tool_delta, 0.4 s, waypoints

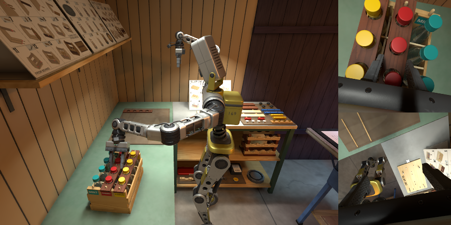R 77 321 1481, 0 100 0, 14 0 99, 110. L -266 662 715, -5 85 -52, -99 0 10, 45. Base. Camera 826, 0 45 89, 100 0 0

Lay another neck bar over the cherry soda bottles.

R501500500 L499500502500500500515 B500500500
